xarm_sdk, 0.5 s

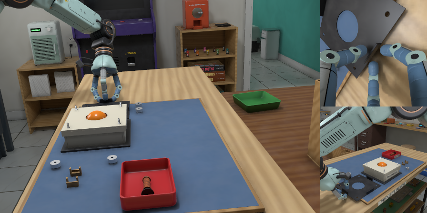R 453 301 25, 0 -58 -81, 0 81 -58, 26, tips 0 -21 146, 18 11 147, -18 10 147. Base. Camera 583 -799 388, 4 94 -35, 100 -7 -6
arm.set_servo_cartesian([453.2, 301.4, 24.5, -144.6, 0.2, -179.9])
arm.set_gripper_position(156)
arm.move_thumb(0.0, -20.8, 146.3)
arm.move_index(18.3, 10.5, 146.7)
arm.move_middle(-18.4, 10.5, 146.8)
base.move(0.0, 0.0, 0.0)

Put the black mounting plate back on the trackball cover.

arm.set_servo_cartesian([452.8, 299.8, 20.2, -144.6, 0.2, -179.9])
arm.set_gripper_position(97)
arm.move_thumb(0.0, -16.8, 146.3)
arm.move_index(14.2, 8.4, 146.6)
arm.move_middle(-13.3, 8.3, 146.7)
base.move(-0.1, -0.2, 0.0)
